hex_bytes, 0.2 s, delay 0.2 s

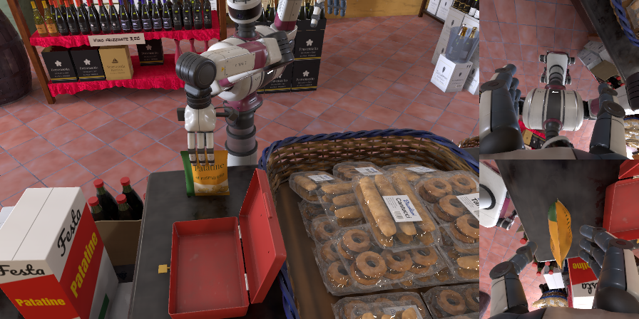R -103 578 756, 0 100 0, 1 0 -100, 69, tips 0 -46 145, 23 41 147, 0 41 147, -23 41 147. L 272 348 1160, 0 100 0, -63 0 -78, 126, tips 0 76 145, 23 -74 147, 0 -74 147, -23 -74 147. Camera 747, -1 63 78, 100 1 0

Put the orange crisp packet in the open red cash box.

7FF7FF85680080080082C8008198008007F08008007F08008007F0800800800800800800800000800800800800800800800800800800800800
